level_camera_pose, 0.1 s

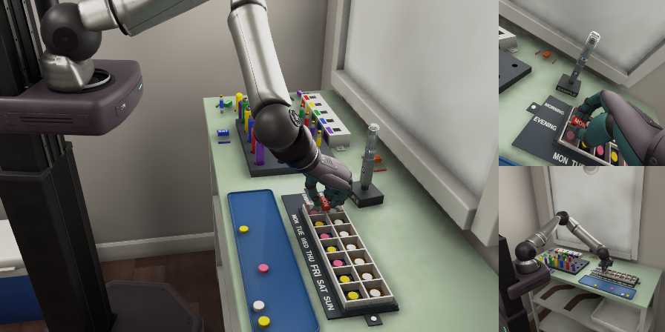R 152 521 733, -1 98 18, 99 -1 13, 13, tips 15 33 124, 24 60 125, 6 61 125, -10 41 58, -22 41 52. Base. Camera 571, 0 51 86, 100 1 0
R538630433499598518599499513013t500500500i500500500m500500500r500500500l500500500 B500500500

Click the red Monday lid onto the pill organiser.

R538632434501600500599498513000t500503499i500498499m500499499r500499501
